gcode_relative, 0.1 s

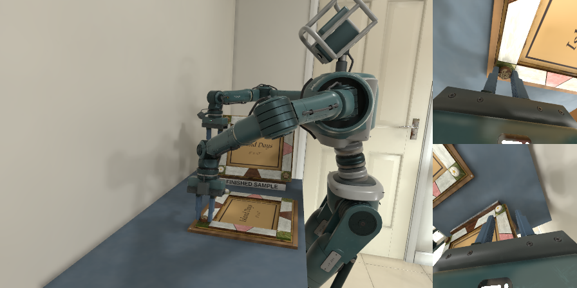R 520 -117 186, 0 0 -100, 95 -30 0, 44. L 422 336 39, 0 13 -99, -100 0 0, 27. Base. Camera 174 1181 430, 25 -95 -18, -97 -26 4

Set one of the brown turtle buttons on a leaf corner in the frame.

T2 G91 G1 X-0.2 Y0.3 Z-1.2 A-0.3 B0.1 C0.0 S17.8
